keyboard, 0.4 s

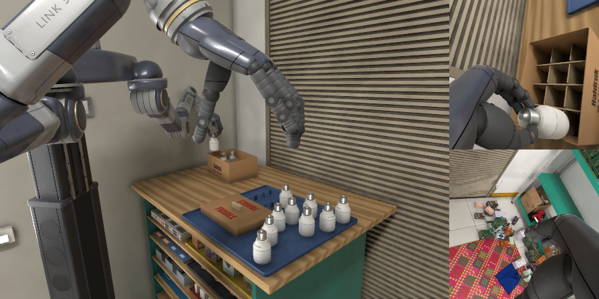R 21 75 362, 0 100 0, 98 0 -21, 96, tips 15 -12 123, 21 106 124, 4 106 125, -13 107 122, -28 104 102. L -72 303 1500, 6 98 16, -94 0 35, 20, tips 14 -30 124, 23 -64 125, 6 -65 125, -10 -43 56, -22 -42 51. Base. Camera 510, -1 25 97, 100 4 0

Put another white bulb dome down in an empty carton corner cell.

L> a1 f49 s1 k2 x15
